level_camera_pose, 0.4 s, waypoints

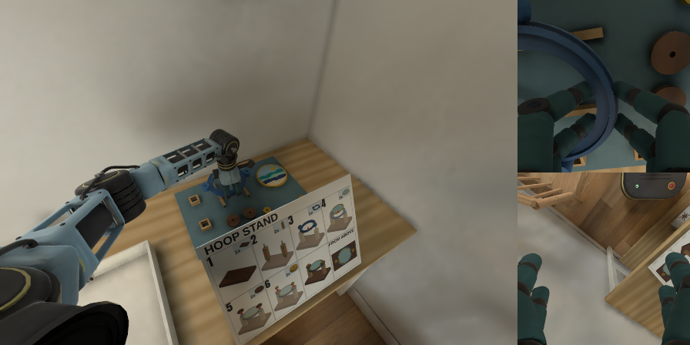R 425 311 35, 0 100 0, -94 0 34, 112, tips 19 -66 131, 19 66 131, -19 66 131, -19 -66 131. L -100 611 497, 0 100 1, 34 1 -94, 13, tips 19 15 130, 19 -15 131, -19 -14 131, -19 16 131. Base. Head 20 46. Camera 681, 0 72 70, 100 0 0
R606578259500600500406500534112t500500500i500500500m500500500r500500500 L475653374500600501534501406013t500500500i500500500m500500500r500500500 B500500500 E500500

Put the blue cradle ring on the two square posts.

L462628373500600500502500400000t500471483i500543467m500540470r500458469
